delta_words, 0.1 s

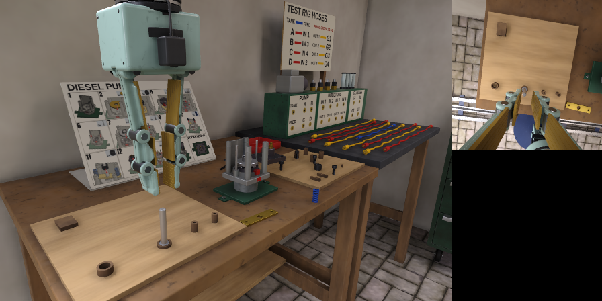R -104 160 434, 1 100 2, 72 -2 70, 25. Camera 283, 0 26 97, 100 -1 0

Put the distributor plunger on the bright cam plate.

R left 2 down 7 near 3 tipnear 1 tipleft 1 close 1
